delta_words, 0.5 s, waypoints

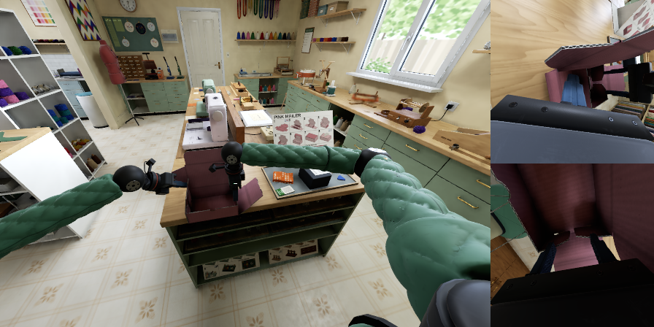R -47 540 515, -1 100 1, -18 -1 98, 66. L -265 494 513, 54 65 54, 83 -53 -19, 0. Base. Head -14 36. Camera 620, 0 59 80, 100 0 0

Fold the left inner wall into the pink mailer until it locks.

R down 13 tipnear 1 open 3 L right 12 down 21 away 5 tipnear 2 ccw 6 tipleft 9 open 68 B500500499 E500499
